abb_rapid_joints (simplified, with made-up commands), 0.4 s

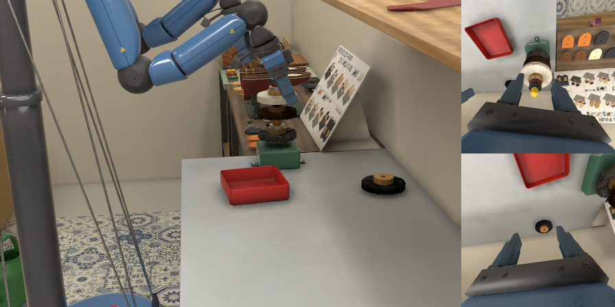R joints 16 10 112 2 -99 -4, 539 -343 274, 38 -8 -92, 20 98 0, 72. L joints -30 24 103 0 -111 0, 526 -45 323, 24 -14 -96, 50 86 0, 56. Torso joints 831. Base. Camera -57 -1912 682, 25 91 -32, 96 -28 -4
T_ROB_R: MoveAbsJ [16.5,10.0,111.6,1.8,-98.5,-4.0], v10, fine, tool0;
T_ROB_R: g_MoveTo 72.0;
T_ROB_L: MoveAbsJ [-30.4,23.6,103.0,-0.1,-110.7,0.2], v10, fine, tool0;
T_ROB_L: g_MoveTo 56.0;
Set_torso [830.5];
Set_base [0.0,0.0,0.0];

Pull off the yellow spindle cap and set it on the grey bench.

T_ROB_R: MoveAbsJ [16.2,10.0,111.8,1.7,-98.6,-3.9], v10, fine, tool0;
T_ROB_L: MoveAbsJ [-29.7,33.7,85.8,0.2,-112.5,0.1], v200, fine, tool0;
Set_base [-0.2,0.6,0.0];
